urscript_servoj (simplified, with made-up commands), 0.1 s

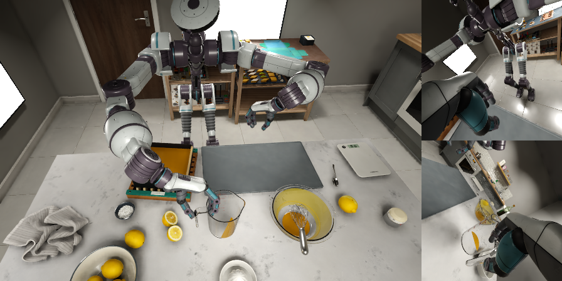R joints 122 21 -90 45 133 -59 -87, 1012 -40 194, 40 20 -90, -7 98 19, 43, tips 21 30 153, 30 91 154, 6 94 154. L joints 111 62 -71 106 128 -99 -80, 576 272 179, -1 0 -100, 65 76 -1, 31, tips 21 -32 153, 30 -83 155, 6 -83 154. Torso joints 423. Base. Camera 1417 -45 913, -72 7 -70, 10 100 0
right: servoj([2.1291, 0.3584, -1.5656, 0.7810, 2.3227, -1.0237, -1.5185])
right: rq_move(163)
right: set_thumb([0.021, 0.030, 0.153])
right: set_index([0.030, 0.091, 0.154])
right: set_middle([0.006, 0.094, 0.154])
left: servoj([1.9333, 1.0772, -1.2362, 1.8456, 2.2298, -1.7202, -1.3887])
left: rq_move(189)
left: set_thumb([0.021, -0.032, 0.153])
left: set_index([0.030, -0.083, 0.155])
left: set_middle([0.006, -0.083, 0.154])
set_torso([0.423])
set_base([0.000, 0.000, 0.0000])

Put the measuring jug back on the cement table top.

right: servoj([2.0911, 0.2843, -1.5555, 0.6799, 2.3200, -1.0061, -1.5575])
right: rq_move(196)
right: set_thumb([0.024, 0.062, 0.143])
right: set_index([0.030, 0.074, 0.150])
right: set_middle([0.006, 0.079, 0.149])
left: servoj([1.9303, 1.0777, -1.2377, 1.8472, 2.2291, -1.7168, -1.3895])
left: rq_move(190)
set_torso([0.425])
set_base([0.000, 0.000, -0.0001])
